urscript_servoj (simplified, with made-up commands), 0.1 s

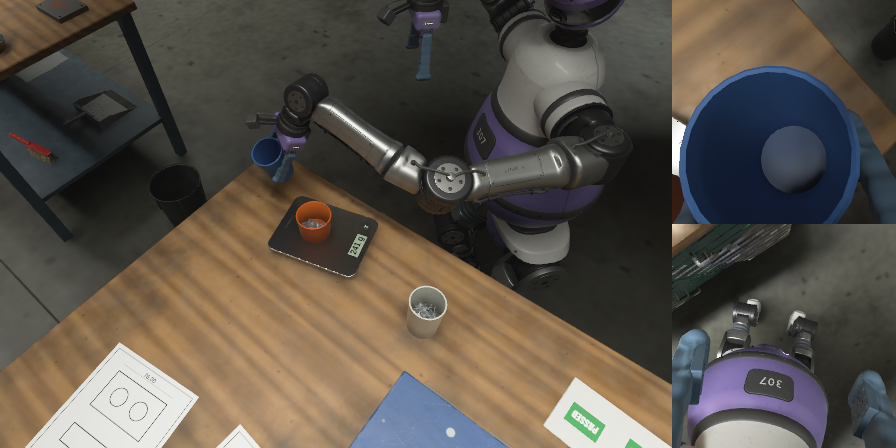R joints 139 6 -99 79 -41 97 -108, 376 22 307, 0 0 -100, 0 -100 0, 100. L joints 89 11 -67 55 -119 87 -122, 711 107 126, 44 -5 -90, 28 -94 19, 70. Torso joints 242. Camera 620 863 897, -4 -59 -81, -99 10 -3
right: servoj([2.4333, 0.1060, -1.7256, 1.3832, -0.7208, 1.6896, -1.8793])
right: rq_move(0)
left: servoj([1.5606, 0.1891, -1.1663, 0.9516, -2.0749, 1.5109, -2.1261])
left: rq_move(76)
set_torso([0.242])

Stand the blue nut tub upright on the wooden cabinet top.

left: servoj([1.5549, 0.1817, -1.2449, 1.0048, -2.1777, 1.4726, -2.0907])
left: rq_move(99)
